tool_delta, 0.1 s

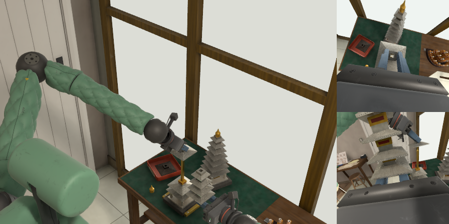R 97 1014 983, -69 0 73, 73 0 69, 25. L 51 999 1229, 49 73 47, 69 0 -72, 23. Camera 1314, 0 56 83, 100 1 0

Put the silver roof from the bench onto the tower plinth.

R501500500500500500490 L496500502500500500477
